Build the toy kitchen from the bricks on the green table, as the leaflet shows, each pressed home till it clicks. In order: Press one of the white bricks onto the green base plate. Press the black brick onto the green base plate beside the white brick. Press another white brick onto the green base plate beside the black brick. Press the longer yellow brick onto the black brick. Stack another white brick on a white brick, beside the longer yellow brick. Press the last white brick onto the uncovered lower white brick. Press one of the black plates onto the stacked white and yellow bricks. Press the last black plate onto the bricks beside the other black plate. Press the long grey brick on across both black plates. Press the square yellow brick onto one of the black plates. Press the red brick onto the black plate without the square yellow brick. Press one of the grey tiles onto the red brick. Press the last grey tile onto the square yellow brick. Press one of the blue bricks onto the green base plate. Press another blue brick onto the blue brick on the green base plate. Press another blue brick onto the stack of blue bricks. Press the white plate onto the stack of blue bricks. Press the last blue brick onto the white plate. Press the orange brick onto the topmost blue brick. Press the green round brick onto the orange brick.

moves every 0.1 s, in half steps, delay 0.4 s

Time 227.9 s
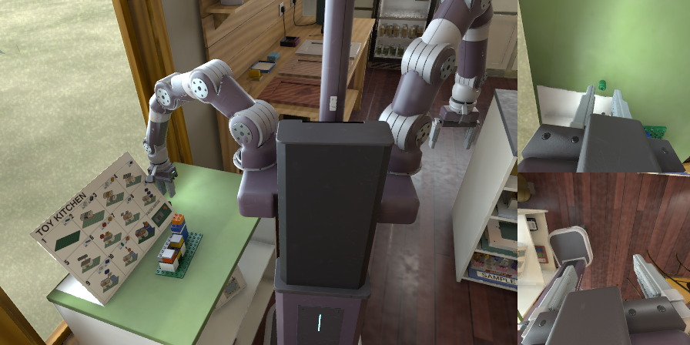C536 R641660492501600500599499488094e611544470 L399717521499600500593500464030e431601499

hold
hold
hold
hold
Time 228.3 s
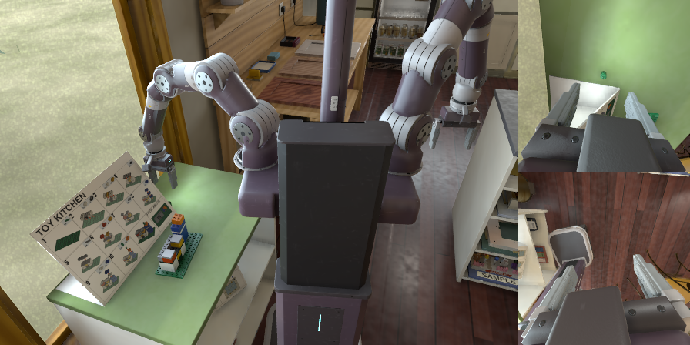C536 R641660492501600500599499488094e611544470 L397708520500600500593501464094e432594497

hold
L508512506
L512530511500500497500
L507554508
L497572500500500500460
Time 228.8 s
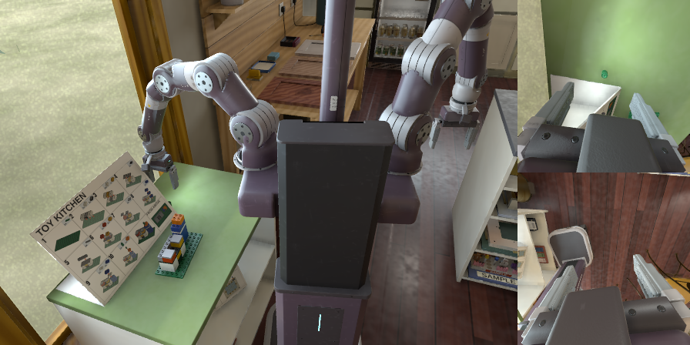C536 R641660492501600500599499488094e611544470 L397708520499600500593501464094e432594497

L493564492502502501460
L494544485502502501460
L497522488499500502476
hold
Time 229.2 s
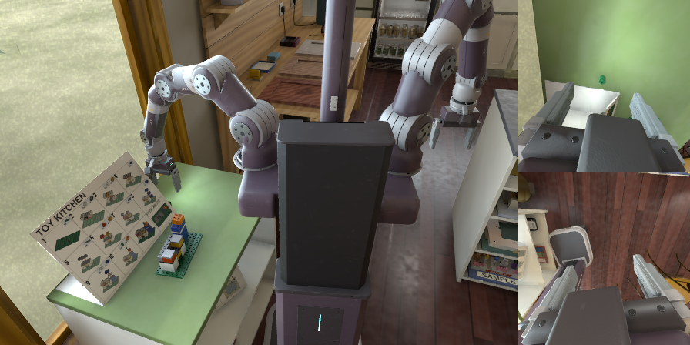C536 R641660492500600500599500488094e611544470 L399717521501600500593499464094e430604499

L501496498502500501500
hold
hold
hold
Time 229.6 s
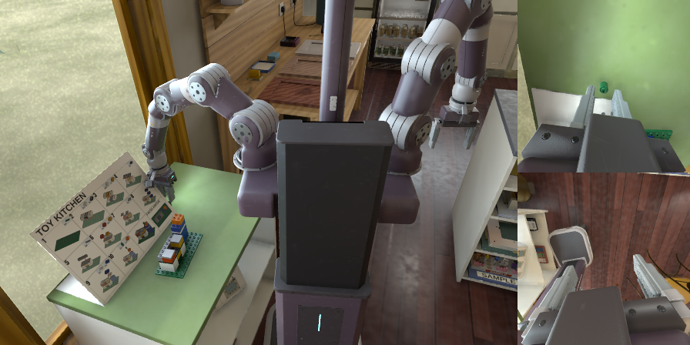C536 R641660492501600500599499488094e611544470 L397725519501600499593499464030e429610499

L508478506
L514456511
L514434508
L506422505500500500540
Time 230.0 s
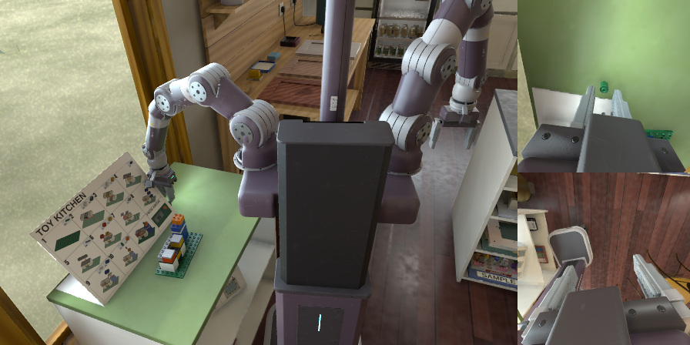C536 R641660492501600500599499488094e611544470 L397725519500600500593500464030e429609498

L495438494498500499540
L486464485498500499540
L490484487501500498531
hold
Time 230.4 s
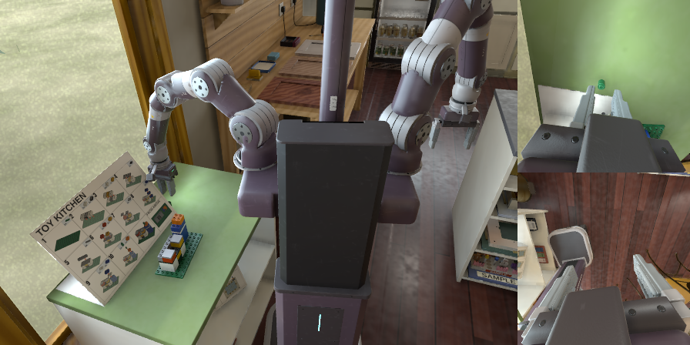C536 R641660492501600500599499488094e611544470 L399717521500600500593500464030e431601499

hold
hold
hold
hold
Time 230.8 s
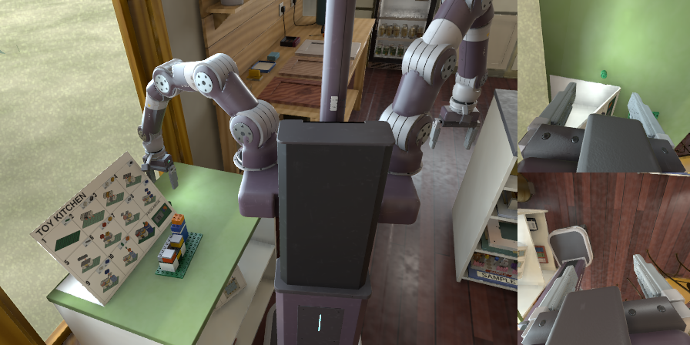C536 R641660492501600500599499488094e611544470 L397708519500600500593500464094e432594497

L507512508499500502500
L513528512
L508552506
L500572497500500500460
L494566491500498500460
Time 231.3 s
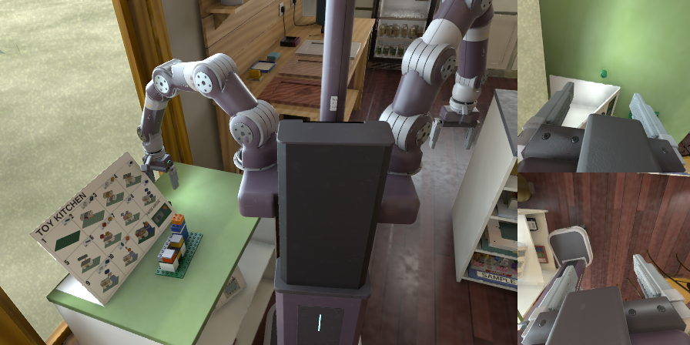C536 R641660492501600500599499488094e611544470 L398709520500600500593500464094e432595498

L491544488502500501460
L493520492502500501469
L498504496
hold
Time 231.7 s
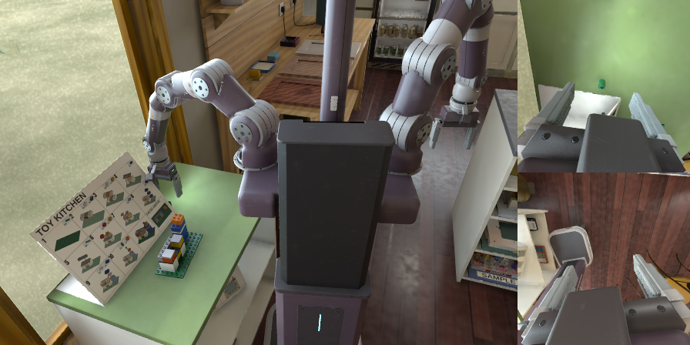C536 R641660492500600500599500488094e611544470 L398722520501600499593499464061e430607499

hold
L501498498
hold
hold
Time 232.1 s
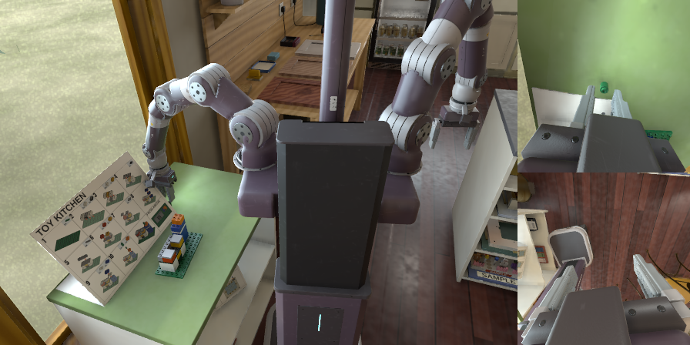C536 R641660492501600500599499488094e611544470 L397725519500600500593500464030e429609499

L506480505
L511458508
L514436505
L509424502500500500540
L498438493498500499540
L487460488498500499540
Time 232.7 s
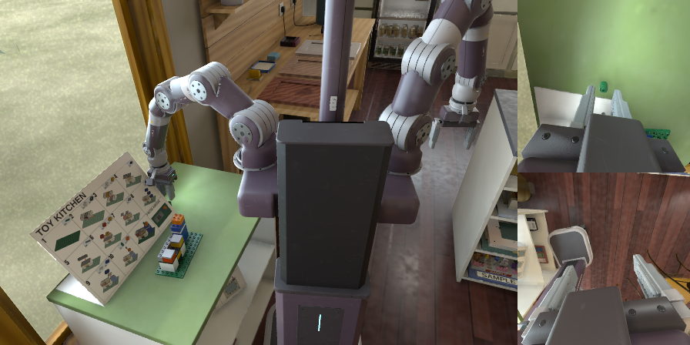C536 R641660492501600500599499488094e611544470 L398721521500600500593500464030e430605499

L489482492500500500534
L495494496
hold
hold
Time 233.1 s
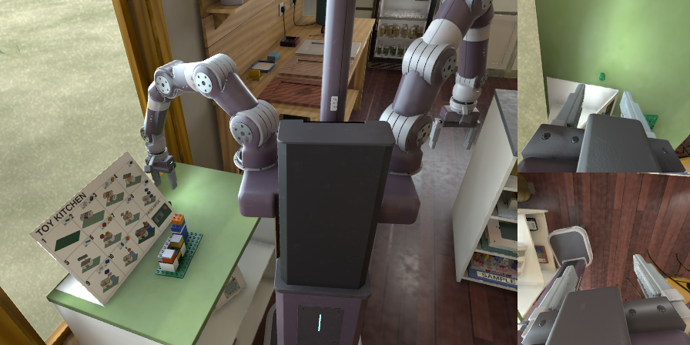C536 R641660492500600500599500488094e611544470 L399709520500600499593500465070e432595498

hold
hold
L506512509
L513530517501502498500
L508556509
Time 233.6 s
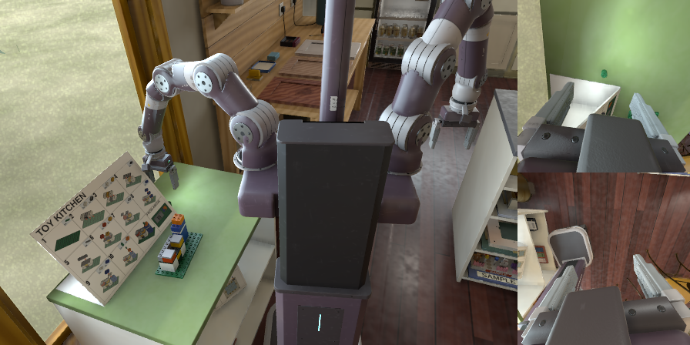C536 R641660492501600500599499488094e611544470 L397708519500600499593500465094e432594497

L500572497500500500460
L494562488500500500460
L494542485500500500460
L496520489502500501472
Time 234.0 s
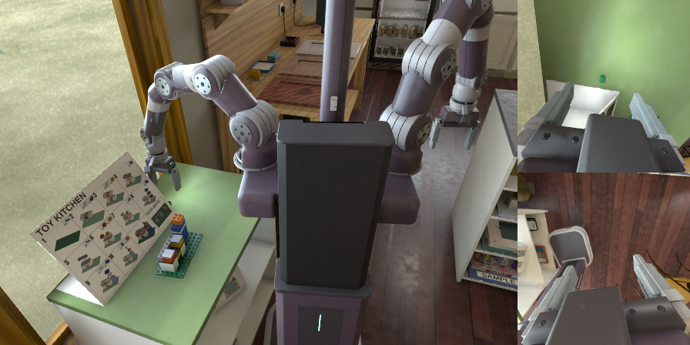C536 R641660492500600500599500488094e611544470 L399715522500600500593499464094e431600499

hold
hold
hold
hold
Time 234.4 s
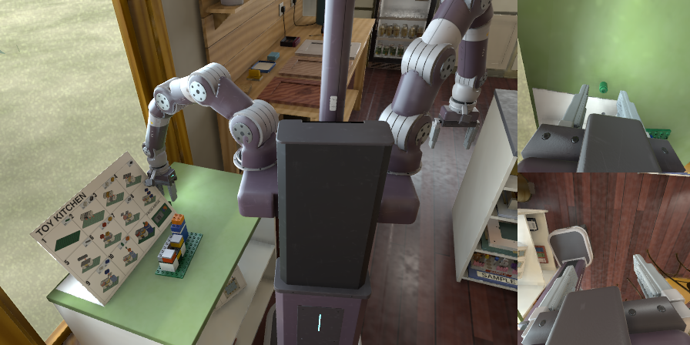C536 R641660492501600500599499488094e611544470 L398725520501600499593499464033e429608499

hold
L506478505
L513454510
L511434508
L508424503500500500540
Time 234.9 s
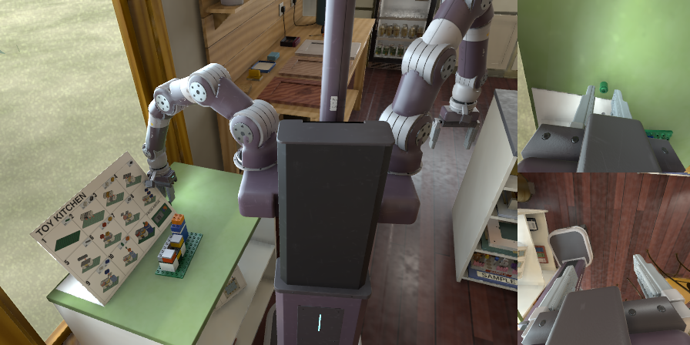C536 R641660492501600500599499488094e611544470 L397725519500600500593500464030e429609499

L496438495500500500540
L488464486498500499540
L488484489498500499525
hold
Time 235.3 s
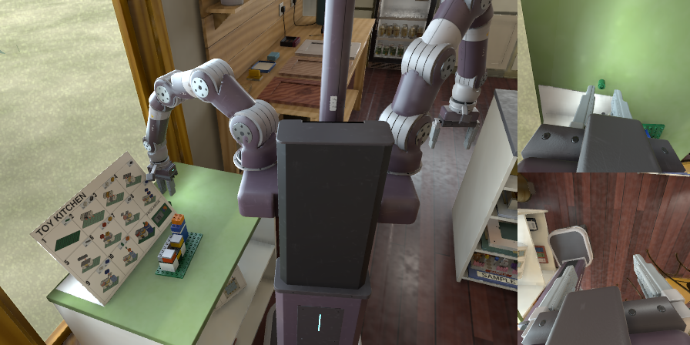C536 R641660492501600500599499488094e611544470 L399714521500600500593500464030e432597499

hold
hold
hold
hold
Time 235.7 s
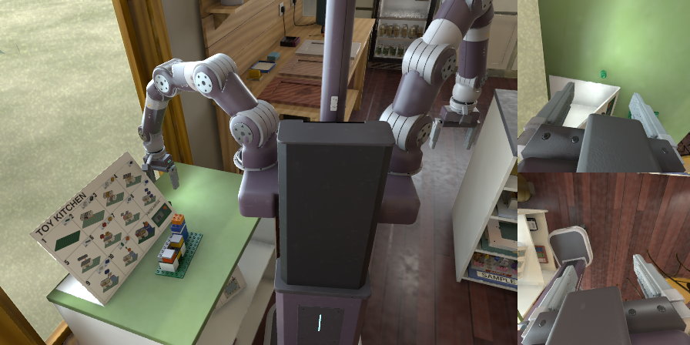C536 R641660492501600500599499488094e611544470 L397708520500600499593500464094e432594497

Re502500501 L508512506e506514502
L513528512
L507554508
L497572500503500500460
L492566491503498500460
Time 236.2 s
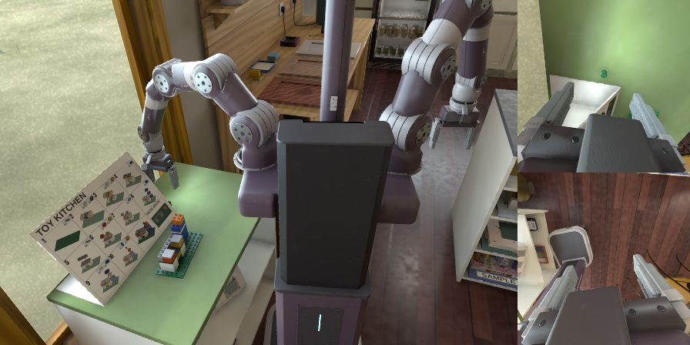C536 R641660492501600500599499488094e611544470 L397708520500600499593500464094e432595498

L492544484502498501460
L497520488500500503476
L501504496
L501498498500500500500
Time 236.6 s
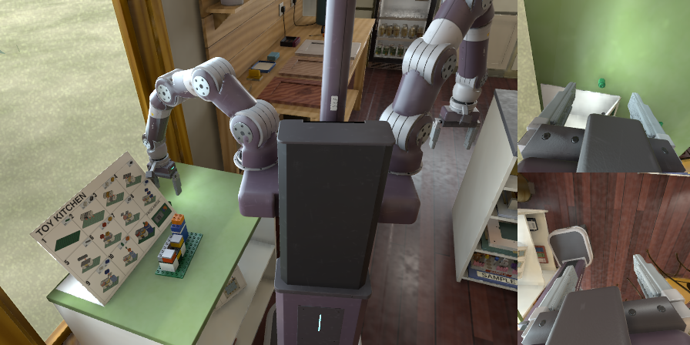C536 R641660492500600500599500488094e611544470 L398719521501600500593499464073e431604499

hold
hold
hold
L505476506
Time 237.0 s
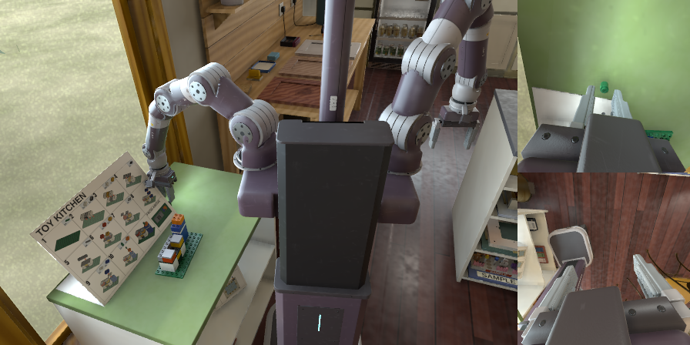C536 R641660492501600500599499488094e611544470 L397725519500600500593500464030e429610498

L510452510
L510432507
L505424504500500500540
L496440495500500500540
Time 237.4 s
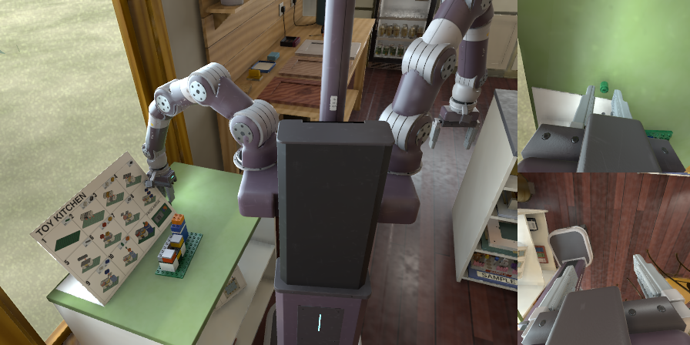C536 R641660492501600500599499488094e611544470 L397725519501600500593499464030e430608499

L492466487500500500540
L494486488500500497534
hold
L498498499500500500500
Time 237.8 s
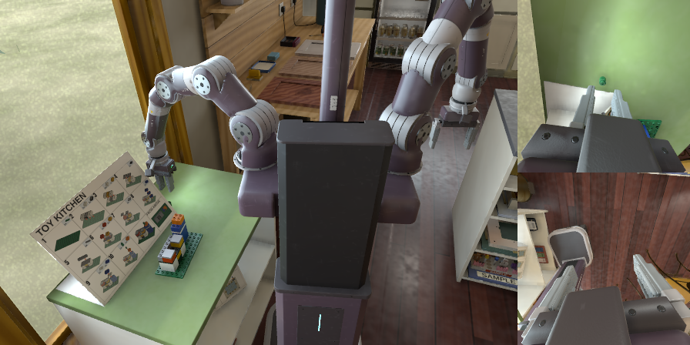C536 R641660492501600500599499488094e611544470 L399712521500600500593500464030e432598498

hold
hold
hold
L508512509
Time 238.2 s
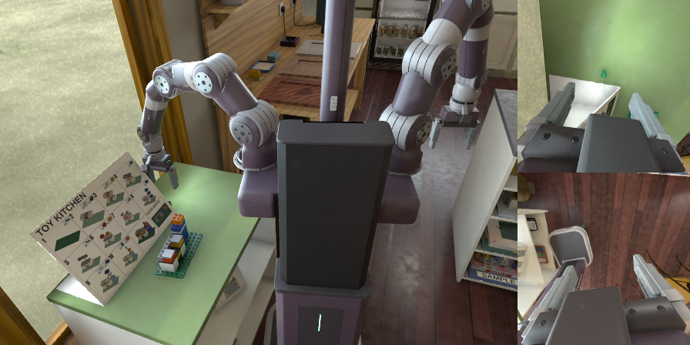C536 R641660492501600500599499488094e611544470 L397708519501600500593499464094e432594497

L514530515
L508556509
L500572497500500500460
L494564488500502500460
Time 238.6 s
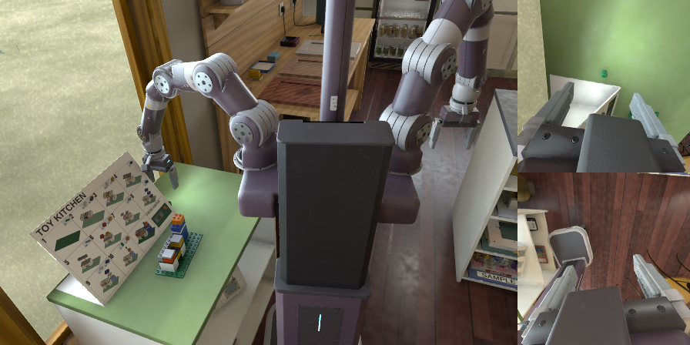C536 R641660492501600500599499488094e611544470 L398709520500600500593500464094e432595497

L492544484502502501460
L493520490500500503466
hold
hold
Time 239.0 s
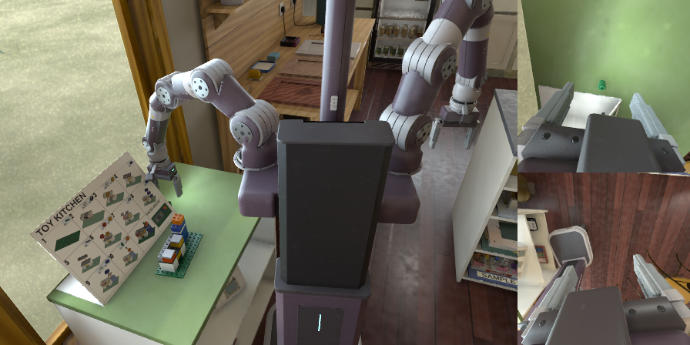C536 R641660492500600500599500488094e611544470 L398721521501600499593499464079e431604499

hold
hold
L501498498
hold
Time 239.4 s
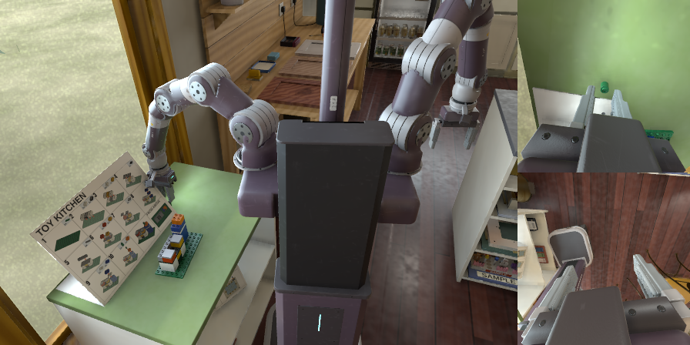C536 R641660492501600500599499488094e611544470 L397725519500600499593500464030e429609499

hold
L508478503
L513456510
L513434510501500498500
L508422503501500498540
L495438494500500500540
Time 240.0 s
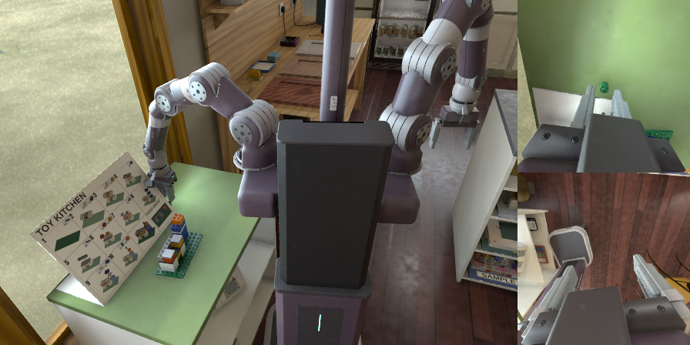C536 R641660492501600500599499488094e611544470 L398724520500600500593500464030e430608499

L488464486500500500540
L488484489500500500524
hold
hold
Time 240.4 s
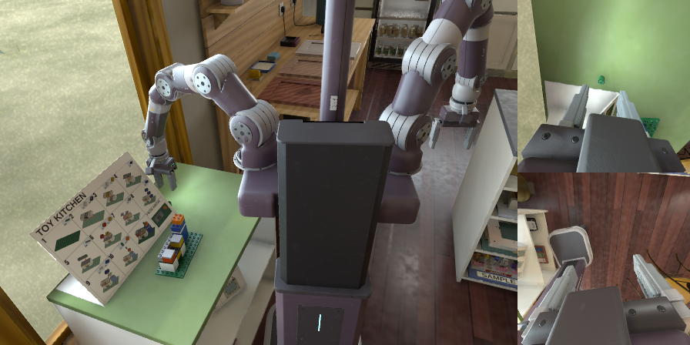C536 R641660492501600500599499488094e611544470 L399710521500600500593500464070e432595498

hold
L508510509
L511528516498500499500
L507556510
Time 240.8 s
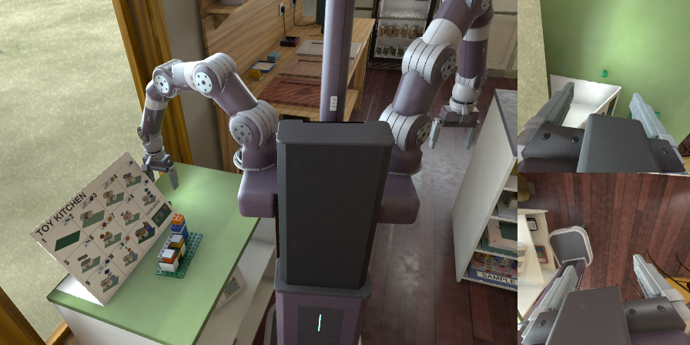C536 R641660492501600500599499488094e611544470 L397708519500600500593500464094e432594497

L500574500500500500460
L494564491502500501460
L492542484502500501460
L495520486502500501476
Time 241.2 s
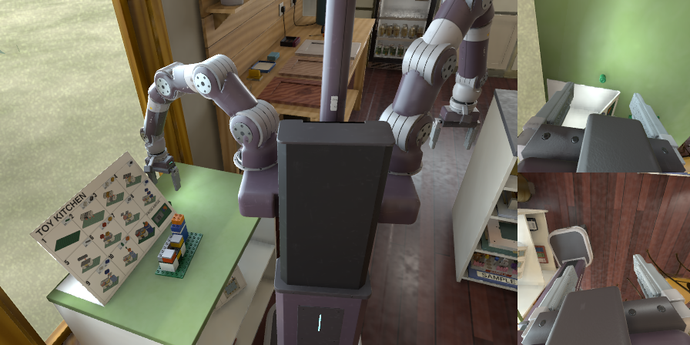C536 R641660492500600500599500488094e611544470 L398712522500600499593500464094e432597499

L500506493
hold
hold
hold
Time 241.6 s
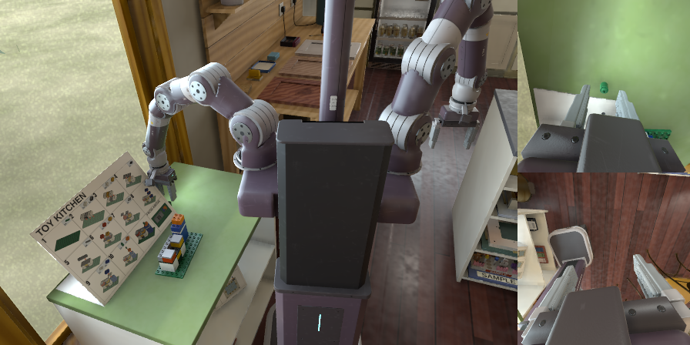C536 R641660492501600500599499488094e611544470 L397725520500600500593499464030e429609499

hold
L506476505
L513454510
L514434508
L508422503500500500540
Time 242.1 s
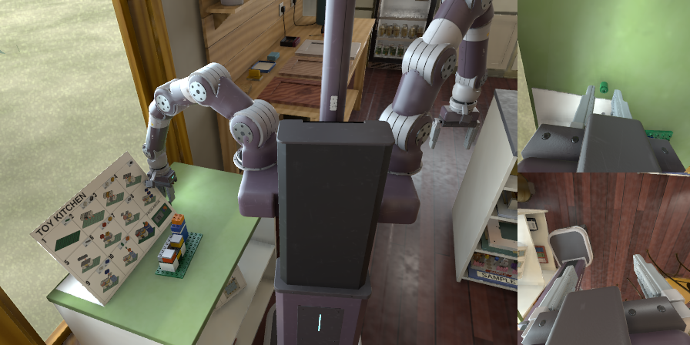C536 R641660492501600500599499488094e611544470 L397725519500600500593500464030e429609499

L496438495500500497540
L486464485500500497540
L488484489500500500524
L496496495
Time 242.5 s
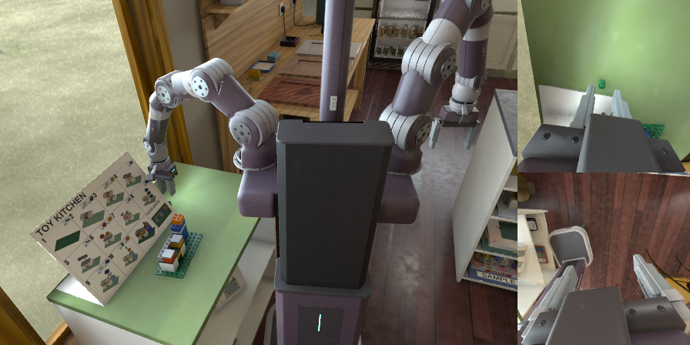C536 R641660492501600500599499488094e611544470 L399714521500600500593500464030e432597499

hold
hold
hold
hold
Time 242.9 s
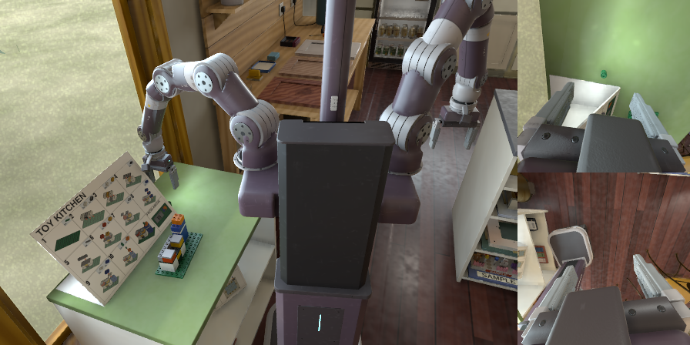C536 R641660492501600500599499488094e611544470 L397708519500600500593500464094e432594497

L507512508
L511528516
L507554510
L499574502500500500460
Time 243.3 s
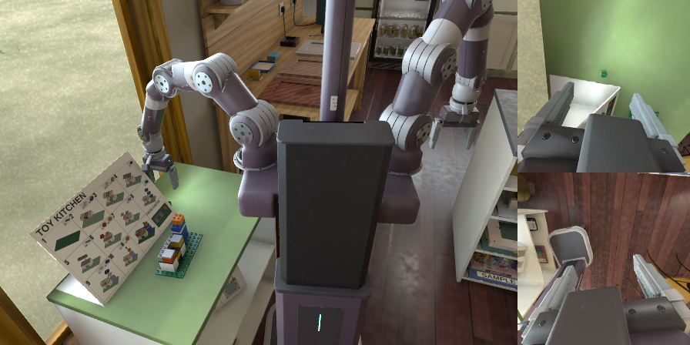C536 R641660492501600500599499488094e611544470 L397708519500600500593500464094e432594497

L494564491500500500460
L492542484500500500460
L495520486502500501472
hold
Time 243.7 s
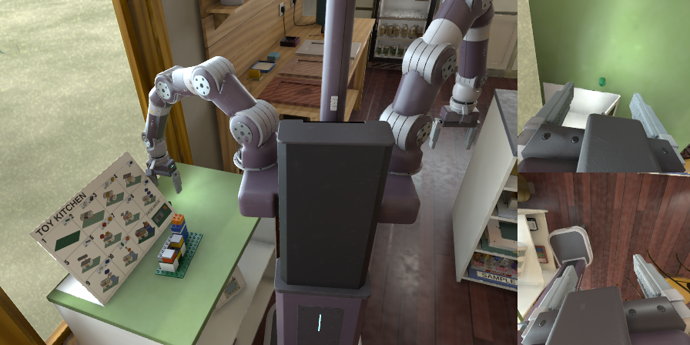C536 R641660492500600500599500488094e611544470 L399719522501600499593499464088e430604500

hold
hold
hold
hold
